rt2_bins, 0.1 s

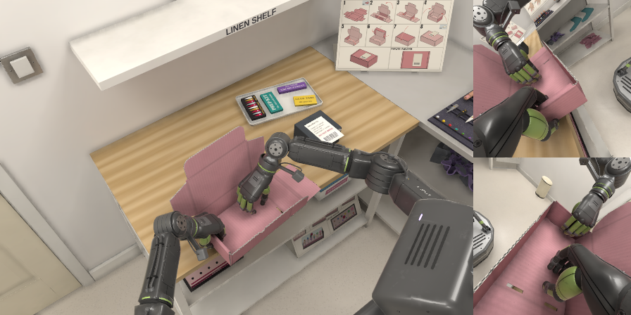R 555 -54 798, 1 -6 -100, -6 100 -6, 24, tips 15 27 124, 21 67 125, 4 66 125, -12 67 122, -28 69 109. L 530 125 797, 0 2 -100, -10 99 2, 4, tips 16 -38 122, 21 -57 124, 5 -58 124, -12 -58 121, -27 -59 109. Base. Camera 3 340 1846, 55 -33 -77, -57 -82 -6

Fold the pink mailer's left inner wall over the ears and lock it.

0 128 128 128 128 128 128 172 128 128 128 128 128 128 128 128 128 128 128 128 128 128 128 129 129 130 130 106 128 254 127 131 130 128 128 128 128 127 129 128 128 128 128 128 128 128 128 128
